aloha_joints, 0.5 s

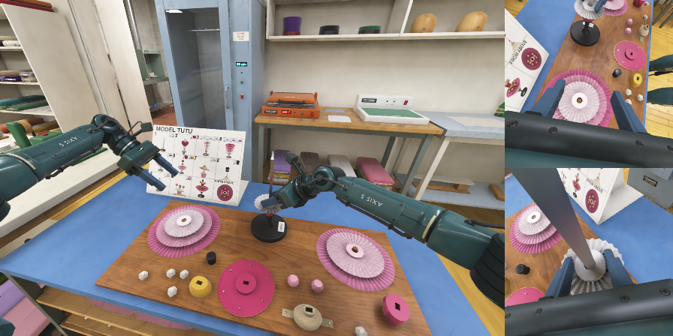R joints 80 7 -87 59 -77 40 -28, 609 126 140, 26 72 -64, 94 -34 -1, 47. L joints 85 65 -79 57 -50 91 -85, 519 419 212, 13 -70 -70, -98 -19 1, 71. Torso joints 392. Base. Camera 116 27 527, 83 27 -49, 30 -95 0
[1.483, 1.137, -1.382, 1.003, -0.873, 1.589, -1.478, 0.64, 1.400, 0.124, -1.520, 1.032, -1.352, 0.700, -0.497, 0.42, 0.392, 0.000, 0.000, 0.000]

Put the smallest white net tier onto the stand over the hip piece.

[1.483, 1.133, -1.383, 0.996, -0.873, 1.590, -1.480, 0.64, 1.374, 0.115, -1.530, 1.015, -1.360, 0.683, -0.516, 0.34, 0.392, 0.000, 0.000, 0.000]
